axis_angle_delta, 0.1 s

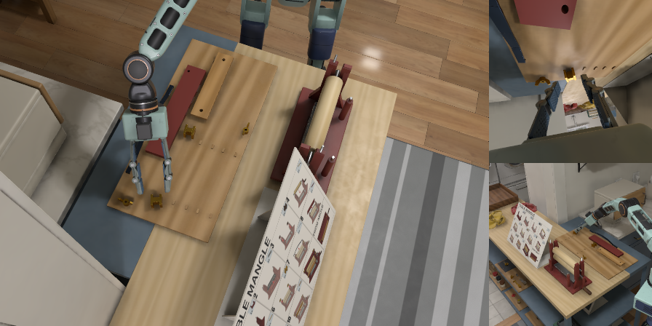R 769 -333 64, 69 13 -72, -17 98 2, 52. Base. Camera 1169 -136 1108, -42 2 -91, -8 100 5

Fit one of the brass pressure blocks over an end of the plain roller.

position: 1.2 0.4 -1.6; rotation: -0.30 0.47 -0.83 0.1; gripper: 4.5
base: 0.0 0.0 0.0
